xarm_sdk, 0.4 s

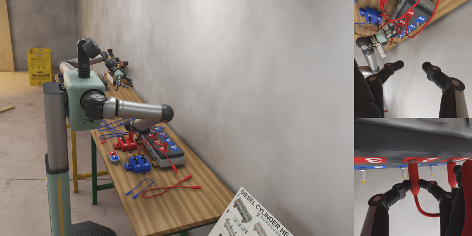R 514 87 153, 82 36 -44, -39 92 2, 10, tips 0 -12 143, 23 78 145, 0 16 146, -23 83 143. L 432 425 378, 42 -73 -54, 87 50 0, 34, tips 0 27 145, 23 -103 129, 0 -25 147, -23 -103 129. Base. Camera -190 -1624 1026, 42 82 -38, 90 -42 9
right.set_servo_cartesian([513.6, 86.6, 153.2, 176.9, 63.9, -159.6])
right.set_gripper_position(67)
right.move_thumb(0.0, -11.9, 142.6)
right.move_index(23.0, 78.4, 144.6)
right.move_middle(0.0, 15.8, 145.5)
right.move_ring(-23.0, 83.3, 143.1)
left.set_servo_cartesian([431.6, 424.8, 378.1, 179.8, 57.3, 119.7])
left.set_gripper_position(230)
left.move_thumb(0.0, 26.9, 145.1)
left.move_index(23.0, -102.6, 129.2)
left.move_middle(0.0, -24.9, 146.6)
left.move_ring(-23.0, -102.5, 129.3)
base.move(0.0, 0.0, 0.0)

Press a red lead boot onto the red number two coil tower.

right.set_servo_cartesian([513.6, 86.0, 150.5, 177.5, 63.7, -159.1])
right.set_gripper_position(256)
right.move_thumb(0.0, -30.7, 144.9)
right.move_index(23.0, 106.3, 125.8)
right.move_middle(0.0, 27.2, 146.6)
right.move_ring(-23.0, 99.6, 131.8)
left.set_servo_cartesian([431.6, 424.8, 378.2, 179.8, 57.3, 119.6])
left.set_gripper_position(229)
left.move_thumb(0.0, 27.2, 145.0)
left.move_index(23.0, -102.5, 129.3)
left.move_middle(0.0, -24.8, 146.6)
left.move_ring(-23.0, -102.8, 129.1)
